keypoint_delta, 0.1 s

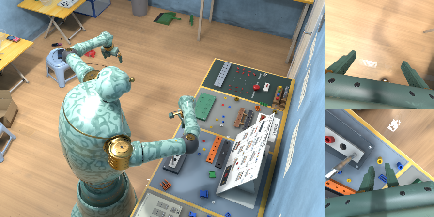R 136 1407 1166, 0 100 0, -44 0 90, 26. L -332 1381 1763, 9 97 24, 93 0 -38, 110. Base. Camera 1479, 1 73 68, 100 -1 0

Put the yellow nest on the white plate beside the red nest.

R500504499500501500500501501 L500500500 B500500500
